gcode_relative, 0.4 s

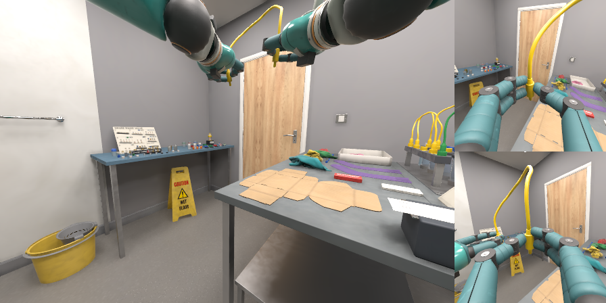R 618 -1 425, 90 39 22, 40 -92 -3, 7, tips 0 -14 144, 12 8 146, -12 11 145. L 676 138 404, 100 -3 2, -4 -100 4, 7, tips 0 12 145, 12 -11 146, -12 -12 147. Base. Camera 198 23 241, 96 24 -14, 24 -97 0

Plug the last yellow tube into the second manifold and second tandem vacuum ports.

T1 G91 G1 X0.0 Y0.0 Z0.0 A0.0 B0.0 C0.0 S0.0
T2 G91 G1 X0.0 Y0.0 Z0.0 A0.0 B0.0 C0.0 S0.0
M100 (base) -4.1 -19.7 0.2
